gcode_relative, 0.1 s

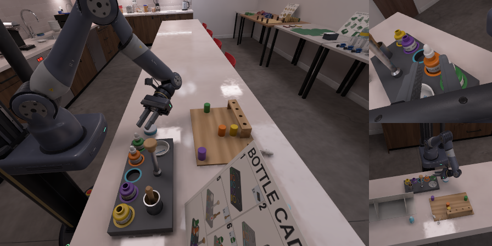R 389 -22 129, -48 -81 -34, -85 53 -5, 27. Base. Camera 527 -490 508, 2 77 -63, 100 -6 -4

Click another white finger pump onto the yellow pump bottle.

G91 G1 X16.1 Y-4.5 Z-3.9 A2.6 B-3.4 C-0.2 S41.0
